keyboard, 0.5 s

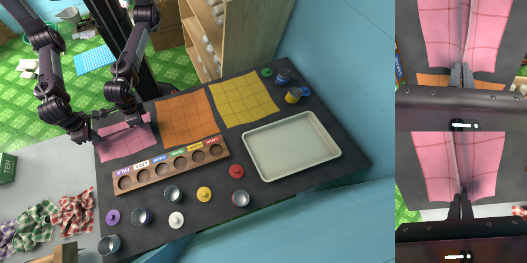R -467 635 279, 3 100 -2, 32 -3 -95, 3. L -287 637 338, 0 100 -3, -32 3 95, 3. Base. Camera 693, -7 91 42, 100 8 0

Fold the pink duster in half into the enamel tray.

R> a1 r53 w1 k5 q1 l5 x3 L> r53 w1 k6 x3
